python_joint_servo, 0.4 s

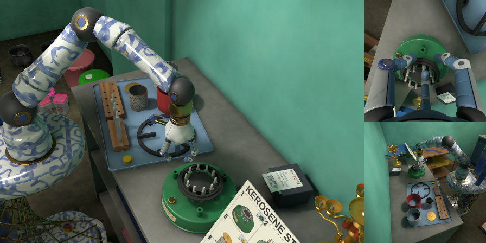R joints -16 43 -56 93 37 65 -69, 516 -186 166, -1 -3 -100, 94 34 -2, 41, tips 0 -29 147, 25 14 146, -24 14 146. Torso joints 572. Base. Camera 284 -960 1052, 22 70 -68, 96 -26 4
arm.servo_j([-0.285, 0.751, -0.986, 1.619, 0.647, 1.134, -1.198])
arm.gripper.move(0.041)
arm.move_thumb(0.000, -0.029, 0.147)
arm.move_index(0.025, 0.014, 0.146)
arm.move_middle(-0.024, 0.014, 0.146)
torso.move(0.572)
base.move(0.000, 0.000, 0.000)

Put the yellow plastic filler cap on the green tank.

arm.servo_j([-0.409, 0.618, -0.950, 1.873, 0.575, 0.963, -1.443])
arm.gripper.move(0.045)
arm.move_thumb(0.000, -0.030, 0.147)
arm.move_index(0.027, 0.015, 0.146)
arm.move_middle(-0.026, 0.015, 0.146)
